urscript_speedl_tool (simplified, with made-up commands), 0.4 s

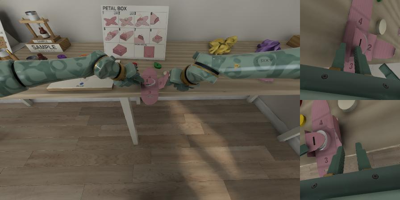R 105 329 392, -26 76 59, 95 31 2, 24. L -51 343 428, 54 70 46, 79 -61 1, 19. Base. Head -1 48. Camera 379, 0 75 67, 100 0 0

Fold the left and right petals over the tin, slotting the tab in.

right: speedl(in_tool([0.006, 0.004, 0.005, 0.01, -0.04, 0.03]), a=5)
right: rq_move(199)
left: speedl(in_tool([0.000, 0.000, 0.000, 0.00, 0.00, 0.00]), a=5)
left: rq_move(213)
set_base([0.000, 0.000, 0.000])
set_head([0.00, 0.00])
